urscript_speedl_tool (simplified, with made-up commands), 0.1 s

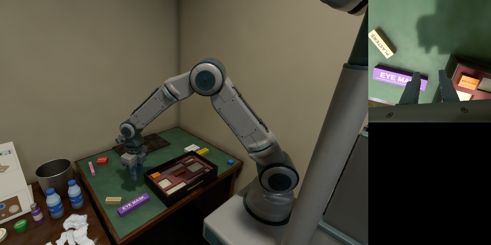R -193 543 652, 1 100 0, 46 0 89, 29. Base. Camera 638, 1 41 91, 100 -2 0

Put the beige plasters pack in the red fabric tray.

speedl(in_tool([0.091, -0.140, 0.009, -0.01, -0.02, -0.72]), a=5)
rq_move(192)
set_base([0.000, 0.000, 0.00])
